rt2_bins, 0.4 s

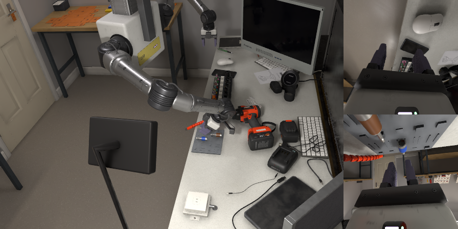R 463 -172 74, -59 -15 -80, 30 -95 -4, 23. L 199 489 170, 0 0 -100, 95 32 0, 64. Base. Camera 993 -1182 1091, -45 64 -62, 86 49 -12

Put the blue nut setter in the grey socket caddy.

0 130 123 121 118 139 123 191 128 128 128 128 128 128 82 128 128 128
